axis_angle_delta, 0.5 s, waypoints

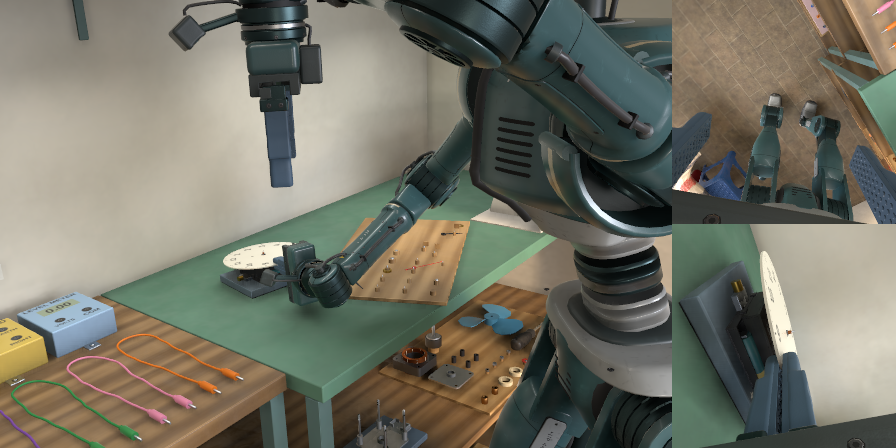R 450 -444 64, 47 -88 -12, 6 -10 99, 1. L 392 140 410, 0 0 -100, 0 -100 0, 110. Base. Camera 352 837 571, -1 -95 -32, -100 3 -5

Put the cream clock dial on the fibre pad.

right position: -0.1 0.1 -0.3; rotation: -0.62 -0.79 0.01 0.5; gripper: 0.1
left position: 0.0 0.0 0.0
base: 0.0 0.0 0.0
